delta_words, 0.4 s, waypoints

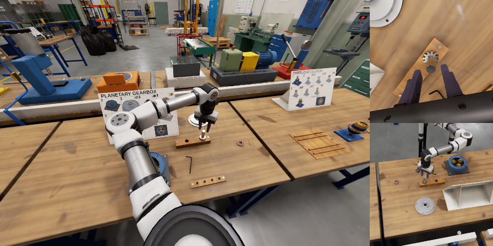R 107 488 483, 1 100 0, 88 -1 -47, 35. Base. Camera 605, 0 68 73, 100 0 0

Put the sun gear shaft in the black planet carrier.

R right 1 down 35 away 1 tipaway 0 B500500500
